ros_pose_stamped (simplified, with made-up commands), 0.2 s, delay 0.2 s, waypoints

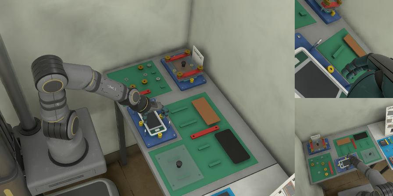R 407 13 858, 0 0 -100, 100 6 0, 64, tips 12 1 104, 18 78 105, 4 78 105. Base. Camera 89 -765 1923, 23 62 -75, 94 -35 0
pose: {position: {x: 0.4070, y: 0.0134, z: 0.8585}, orientation: {x: 0.685, y: 0.728, z: -0.001, w: 0.002}}
gripper: {position: 0.0637}
thumb: {thumb_x: 0.0123, thumb_y: 0.0014, thumb_z: 0.1045}
index: {index_x: 0.0178, index_y: 0.0779, index_z: 0.1054}
middle: {middle_x: 0.0036, middle_y: 0.0776, middle_z: 0.1050}
base: {forward: 0.0000, left: 0.0000, turn_left: 0.000}

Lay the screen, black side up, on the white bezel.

pose: {position: {x: 0.4621, y: -0.0392, z: 0.8885}, orientation: {x: 0.685, y: 0.728, z: 0.002, w: 0.001}}
gripper: {position: 0.0633}
index: {index_x: 0.0178, index_y: 0.0767, index_z: 0.1055}
middle: {middle_x: 0.0036, middle_y: 0.0763, middle_z: 0.1050}
base: {forward: 0.0006, left: -0.0005, turn_left: 0.000}
